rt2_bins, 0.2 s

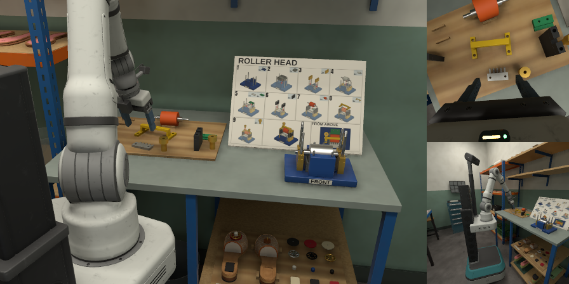R 495 205 90, 34 0 -94, 0 -100 0, 79. Base. Camera -446 -480 547, 83 38 -41, 42 -91 1

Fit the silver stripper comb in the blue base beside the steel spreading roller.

0 128 129 121 128 128 128 71 128 128 128
